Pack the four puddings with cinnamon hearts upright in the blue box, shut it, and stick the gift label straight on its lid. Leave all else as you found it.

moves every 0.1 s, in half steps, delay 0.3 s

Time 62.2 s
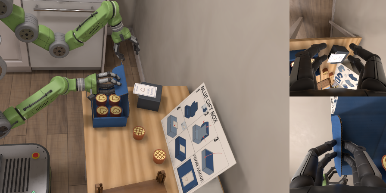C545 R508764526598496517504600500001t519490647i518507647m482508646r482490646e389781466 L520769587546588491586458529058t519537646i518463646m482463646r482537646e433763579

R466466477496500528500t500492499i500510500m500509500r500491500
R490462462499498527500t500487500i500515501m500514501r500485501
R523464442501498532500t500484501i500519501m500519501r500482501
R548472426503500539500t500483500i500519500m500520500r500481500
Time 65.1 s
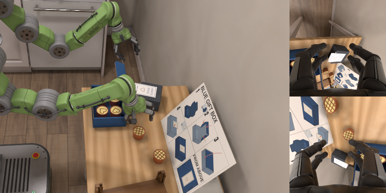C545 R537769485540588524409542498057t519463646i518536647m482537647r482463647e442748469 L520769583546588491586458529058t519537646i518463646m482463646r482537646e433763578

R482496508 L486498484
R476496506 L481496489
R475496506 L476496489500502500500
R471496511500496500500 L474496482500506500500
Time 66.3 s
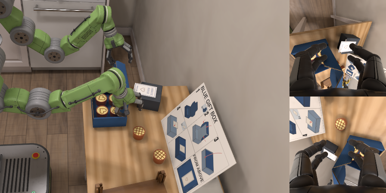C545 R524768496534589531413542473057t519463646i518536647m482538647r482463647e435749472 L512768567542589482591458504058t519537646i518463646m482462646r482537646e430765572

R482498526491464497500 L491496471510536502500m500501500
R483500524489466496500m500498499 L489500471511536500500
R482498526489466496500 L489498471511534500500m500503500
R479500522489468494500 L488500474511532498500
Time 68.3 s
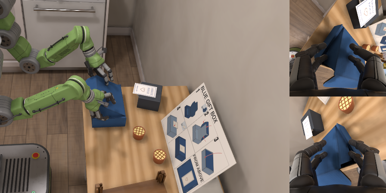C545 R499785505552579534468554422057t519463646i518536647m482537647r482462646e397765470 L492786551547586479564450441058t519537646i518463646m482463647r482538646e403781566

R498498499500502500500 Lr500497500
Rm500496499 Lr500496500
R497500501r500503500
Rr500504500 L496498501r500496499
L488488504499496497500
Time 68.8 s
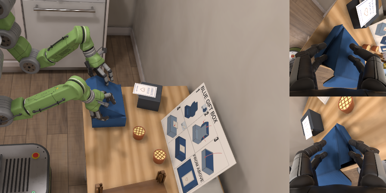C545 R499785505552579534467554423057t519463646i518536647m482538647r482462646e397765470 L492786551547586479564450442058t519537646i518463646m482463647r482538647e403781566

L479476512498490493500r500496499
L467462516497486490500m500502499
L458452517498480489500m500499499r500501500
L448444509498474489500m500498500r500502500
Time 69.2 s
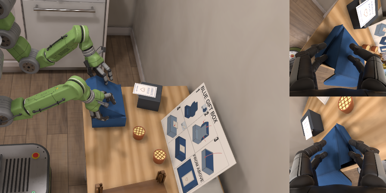C545 R499785505552579534467554423057t519463646i518536647m482537646r482462646e397765470 L490783552550584480565448444058t519537646i518463646m482465647r482535646e401781566

Rr500504500 L443442494495468490500
L456454469491460495500r500502500
Rm500496500r500505500 L472474447489454502500
L490494428488450510500
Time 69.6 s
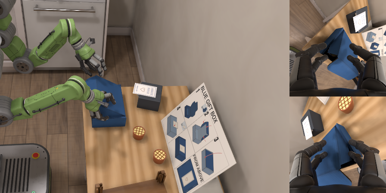C545 R499785505552579533467554423057t519463646i518536647m482537646r482462647e397765470 L480772554560579488569441458058t519537646i518463646m482464646r482536646e393782565

L503506416486448516500
L508512412483450517500
L510514421484454515500
L509520450490470511500
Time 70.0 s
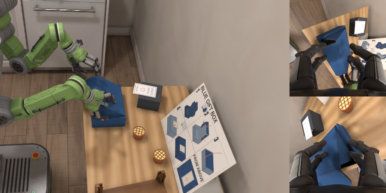C545 R499785505552579533467554423057t519463646i518536647m482537646r482463647e397765470 L477770540557582503582444491058t519537646i518463646m482463647r482537646e396777558

Rm500497500 L512524479
L515528495497498501500
L517528500497500503500
Rr500506500 L518526504497500508500
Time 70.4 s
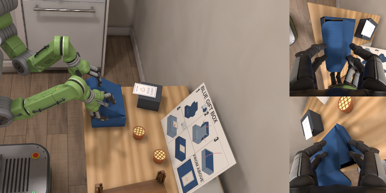C545 R499785505552579534467554423057t519463646i518536647m482537647r482462647e397765470 L480774528548587509586451514058t519537646i518463646m482463647r482537646e401772552

L519522505497500514500
L518516504497500520500
L516512504496500522500
Rr500504499 L508506503497500514500
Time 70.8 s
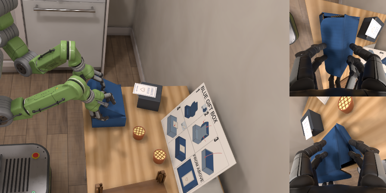C545 R499785505552579533467554423057t519463646i518536647m482537647r482463647e397765470 L484780529543590507589457515058t519537646i518463646m482463647r482537646e404772552

hold
Li500500501
hold
Rr500503500
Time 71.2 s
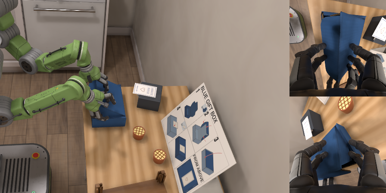C545 R499785505552579533467554423057t519463646i518536647m482537647r482464647e397765470 L486782529532594506593467516058t519537646i518463646m482462647r482537646e409768552

Rr500502500
Li500501500m500502500
hold
Lt500498500m500501500r500497500
Rm500496499 L499504502t500495500i500501500m500499500r500495500
Rr500502499 L499510502i500500499m500499500
Rr500501499 L501514503t500496500i500499500m500499500r500495500
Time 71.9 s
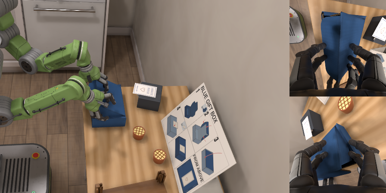C545 R499785505552579533467554423057t519463646i518536647m482537647r482464647e397765470 L486782529533594506593467516058t519537646i518463647m482463647r482537646e408768552

L499516502501502496500t500499500r500499500e492510505
Rr500498501 L497518503503502486500t500495499i500511499m500511499r500492499e472524507
Rr500498501 L493522502503500474500i500513499r500493499
L491522501505500468500
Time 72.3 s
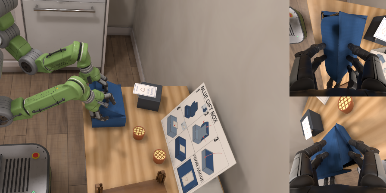C545 R499786505552579533467554423057t519463646i518536647m482537646r482465646e397765470 L486784529534594506593466516055t519532646i518461646m482461647r482532646e408770552

L491518501505500470500i500506499m500505499r500494499
Rm500496500 L495516502502500488500
L497512501499500508500i500502500m500501500
L502510501497500520500
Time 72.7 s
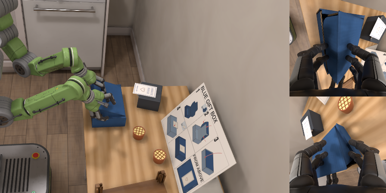C545 R499785505552579533467554423057t519463646i518536647m482537646r482463647e397765470 L485788529552585509584448514045t519530646i518469646m482469646r482530646e397778555

L501508503496500522500
L501506503498500516500i500503499
L499502502500500506500i500504499m500503499
hold
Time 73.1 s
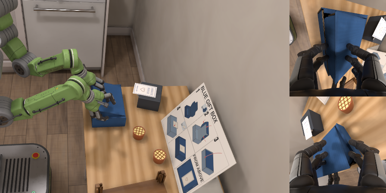C545 R499785505552579533467554423057t519463646i518536647m482537647r482463647e397765470 L485790529543590507589456515043t519528645i518469646m482468646r482528645e401776554

L497502501
Lm500502500
hold
hold
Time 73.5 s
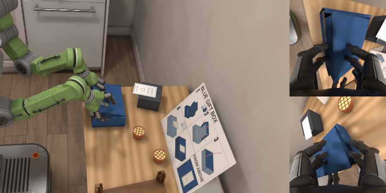C545 R499785505552579533467554423057t519463646i518536647m482537647r482463647e397765470 L485790529541591507590459515042t519528645i518470646m482470646r482528645e402775554

Rt500506500i500494500m500499500r500506500 L489504500500500506500i500502500r500498500
Rt500511500i500488500r500511500 L481508500498500510500t500502501i500500501m500500501r500501501
Rt500512500i500488500m500499500r500512500 L477512498497500514500t500504501i500497501m500497501r500503501
Rt500512500i500487500m500499500r500513500 L479516499498500518500t500504501i500496501r500502501
Rt500501499i500496498m500494499r500503498 L484520498497500520500t499503500
R498496499t500506497i500488495m500482496r500511495 L490520498497500520500t499501500r500498499
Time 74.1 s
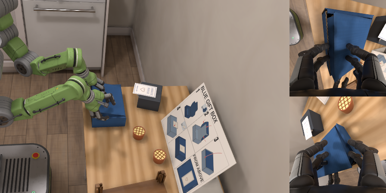C545 R500786505552579533467554423042t519471647i518529647m482537647r482470647e397765470 L483791529537593506591463516043t519530646i518470646m482470646r482532646e402774554

R501488492503504497500t500519492i500472487m500464489r500527488 L494518500497500514500r500496499
R504476484506508494500t500525490i500467484m500462486r500533485 L497516501499500508500r500495499
R504462476510510491500t500496503i500507504m500507503r500494504 L497514501500500506500
R506452470511514487500t500490506m500513508 Lr500494500
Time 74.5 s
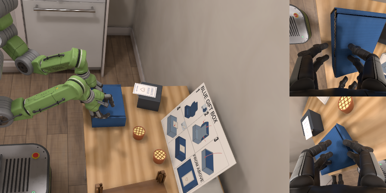C545 R499785505552579533467555423021t519480645i518517644m482526645r482482644e397765470 L480795528524597504595475517050t518534646i518467647m482468647r482537647e404771554

R509452474511516487500m500509506 L496496501r500494500
R512460485510516491500i500508503m500501502r500493503 L496484501r500493500e502480501
R515480518510520495500e524532504 L498464499e503462499
R521502554510524502500 L500452506r500501500e508462501
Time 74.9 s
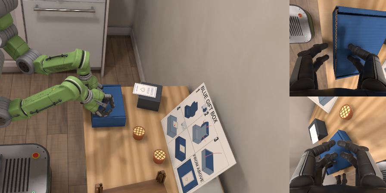C545 R501776499561572534465563430016t519483646i518514645m482520646r482485645e395766469 L480796528522598504596478517050t518534646i518467647m482468647r482536647e405771554

R528518587513532505500 L506458532494502500500
R534518606515540505500 L514466560488502498500
R534522617517544506500 L519478588484504496500
R538522620517544506500 L524480604483504494500r500501500
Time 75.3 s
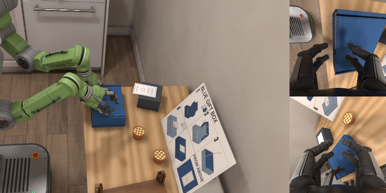C545 R506774505567568529455568442022t519481647i518519647m482519646r482481647e401770471 L480789529521598503596479517050t518534646i518467647m482468647r482531646e405765555

R538522620517544506500 L526484611481504493500
R536520617517544506500 L528486610481504493500
R532518605515540505500 L535486604483504494500
R528516589513534505500 L542488596483504494500
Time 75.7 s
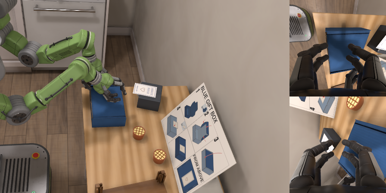C545 R515779529571569515437571468022t519481647i518519647m482519646r482481647e414769484 L485784548524597491596478517050t518534646i518467647m482468647r482532646e406765564

R520512562511524504500 L556492586485504495500
R511506536508514503500 L568494578488502493500
R504502512 L576494566489502494500
R500500500 L577496553491502495500
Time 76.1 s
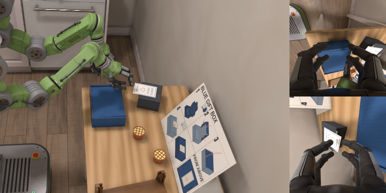C545 R522783551570571502429570495022t519481647i518519647m482519646r482481647e425763500 L494782570527593476596476516050t518534646i518467647m482468647r482533646e413763574

L559496538495502496500
L536498524497500497500
L516498508
hold
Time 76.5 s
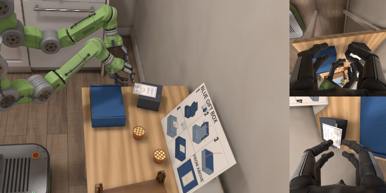C545 R523784554570572501428570499022t519481647i518519647m482519646r482481647e426762501 L510781584529590468596476516050t518534646i518467647m482468647r482533646e426757583

hold
hold
R499498497 L499498497
hold
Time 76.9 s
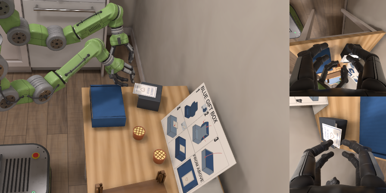C545 R523784554570572501428570499022t519481647i518519647m482519646r482481647e426762501 L514781586529590467595475516050t518534646i518467647m482468647r482533646e428756584

hold
hold
hold
hold
L499498497
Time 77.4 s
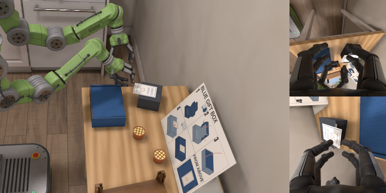C545 R523784554570572501428570499022t519481647i518519647m482519646r482481647e426762501 L514781586530590467595475516050t518534646i518467647m482468647r482533646e428756584

R498498495 Le492480499
Le492482499
R499498497
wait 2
R506508496499500502500t500498500i500502500m500502500r500498500
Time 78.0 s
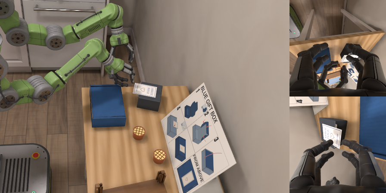C545 R523784553570572501428570499022t519481647i518519647m482519646r482481647e426762501 L514781586530590467595475517050t518534646i518467647m482468647r482533646e427754584

R513518494501500504500
R519524494501500504500
R521524495501500504500
R520524492500500506500
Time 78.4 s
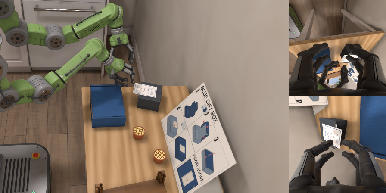C545 R524785553569573501427569499023t519480647i518520647m482520646r482480647e427762501 L514781586530590467595475516050t518534646i518467647m482468647r482533646e427754584

R517518493501500504500
R514516497501500503500
R512514496501500503500
R510510495500500500500
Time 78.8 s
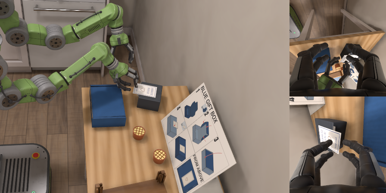C545 R528791552566575501425566499025t519479647i518521647m482521646r482479647e431761502 L514781586530590467595475516050t518534646i518467647m482468647r482533646e427754584

R510504495501500496500
R510502497500500494500
R510502497500500489500
R508502496500498487500
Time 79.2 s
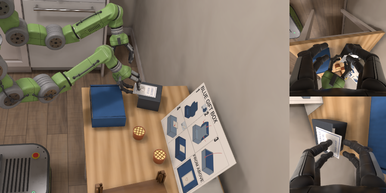C545 R531794552565576501424565499025t519479647i518521647m482521646r482479647e432761502 L514781586530590467595475516050t518534646i518467647m482468647r482533646e427754584

R505498498501500485500
R499492497500500481500
R494490498499500478500
R492490497501500479500
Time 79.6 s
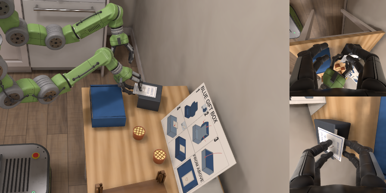C545 R534794552570571501429570499025t519479647i518521647m482521646r482479647e431763501 L514781586530590467595475516050t518534646i518467647m482468647r482533646e427754584

R494490498500500481500
hold
R499496497501500496500
hold
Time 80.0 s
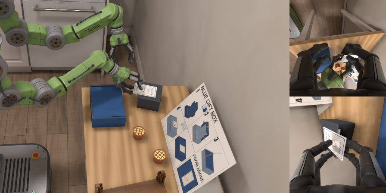C545 R533792552580560501440580499026t519479647i518521647m482521646r482479647e426767499 L514781586530590467595475516050t518534646i518467647m482468647r482533646e427754584

hold
Rt500506500i500495500m500495500r500505500
hold
Rt500506500i500495500m500495500r500505500
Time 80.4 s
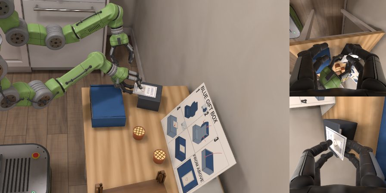C545 R533792552582557501443582499026t519479647i518521647m482521646r482479647e426767499 L514781586530590467595475516050t518534646i518467647m482468647r482533646e427754584

Rt500506500i500495500m500495500r500505500
Rt500506500i500495500m500495500r500505500
Rt500506500i500495500m500495500r500505500
Rt500506500i500495500m500495500r500506500
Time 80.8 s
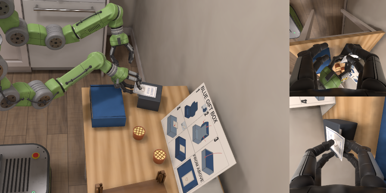C545 R533792552582557501443582499014t519486647i518516647m482516647r482484647e426767499 L514781586530590467595475516050t518534646i518467647m482468647r482533646e427754584

Rt500505500i500495500m500495500r500506500
Ri500495500m500495500r500506500
Ri500499500m500495500r500505500
Rt500503499i500495498m500497499r500503499
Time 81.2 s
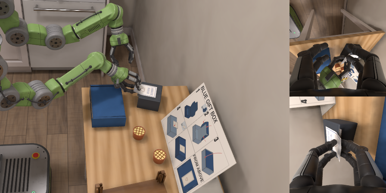C545 R533792552582557501443582499001t519493647i518511647m482510647r482490647e426767499 L514781586530590467595475516050t518534646i518467647m482468647r482533646e427754584

Rt499507497i500490495m500493496r500508496
Rt499510495i500485493m500488494r500512493
Ri500484492m500487493r500512493
R496496499
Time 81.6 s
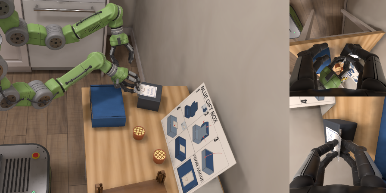C545 R533792552582557501443582499000t519495647i518510648m482508647r482493647e426767499 L514781586530590467595475516050t518534646i518467647m482468647r482533646e427754584

Rt500508496i500485493r500511495
hold
Rm500488494
hold
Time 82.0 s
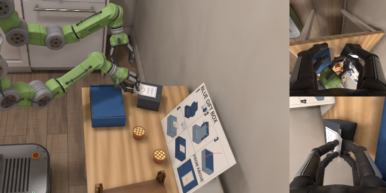C545 R534792552582558501442582499000t518497646i518509647m482507646r482495646e426767499 L514781586530590467595475516050t518534646i518467647m482468647r482533646e427754584

hold
R496492499500500494500
R496486499500500483500
R497476497499500472500
R499466497501500462500
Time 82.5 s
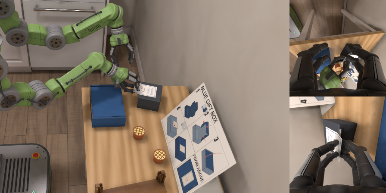C545 R534792552583556501444583499000t518497646i518510647m482507646r482495646e425768499 L514781586530590467595475516050t518534646i518467647m482468647r482533646e427754584

R497458497501500456500t500504498i500479490
R495452496501500451500r500511494
R493450495500500453500t500499500i500477489r500512494
R493474495498500463500t500503499r500510495
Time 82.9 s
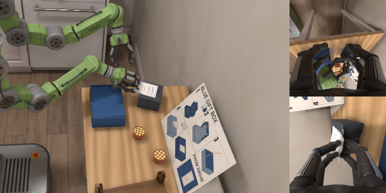C545 R534787551594535501465594500000t518503643i518516649m482507646r482495646e420772496 L514782586530590467595475516050t518534646i518467647m482468647r482533646e427755584

R497484497501500475500i500482491
hold
R499502497
hold
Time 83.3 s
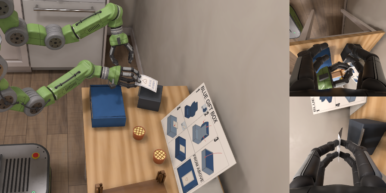C545 R533778551600508501492600500000t519497646i518509647m482507646r482495646e417776495 L513781586530590467595474516050t518534646i518467647m482468647r482533646e427754584

hold
R487500489498498499500t500507497 Lt501502500i500497500m500496500r500503500
R473502480498494499500 Lt501503500i500496500r500504500
R452504463500490500500 Lt500503500m500496500
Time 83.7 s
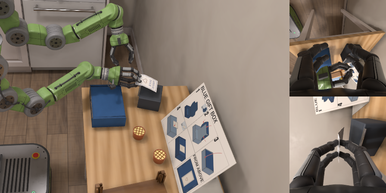C545 R534778551600507501493600500000t519497646i518509647m482507646r482495646e417776494 L514781586530590467595475516050t518534646i518467647m482468647r482533646e427754584

R431506450502488501500 L498496495
R412506438502484501500 L495496483
R400506430500482500500 L493494466502500501500
R397508427500482500500 L489492443503500503500
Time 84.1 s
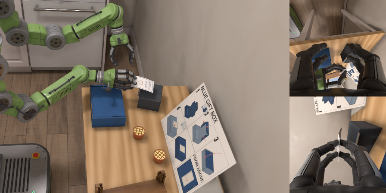C545 R524779545599508508492600499000t519497646i518509647m482507646r482495646e408780484 L514781586530590467595475516057t518536646i518464647m482464647r482536646e427754584

R401510428501482498500 L485488424504500506500
R409508435501482498500 L486488416504498506500
R422508446500484500500 L486488414504498506500
R445504463500490500500 L486490416502500505500
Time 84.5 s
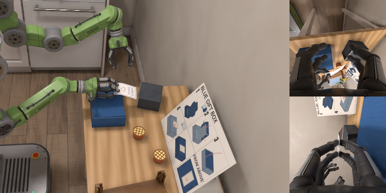C545 R503781530597509521492600498000t519497646i518509647m482507646r482495646e387781463 L512780575528591469596476516057t518537646i518464647m482463647r482536646e426755578

R468502478501494498500i499483492m499488495r499509496 L485490422502500505500
R484500490 L490492439502500505500
L492494459
L495496479
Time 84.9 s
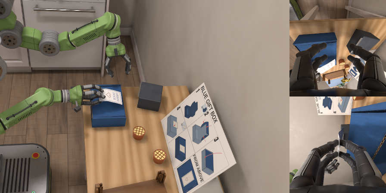C545 R490782522595509530492600497000t519497646i518509647m482507646r482495646e374778451 L509778557525593472596479517057t518537646i518464647m482463647r482536646e425754570

hold
L498498499
hold
hold
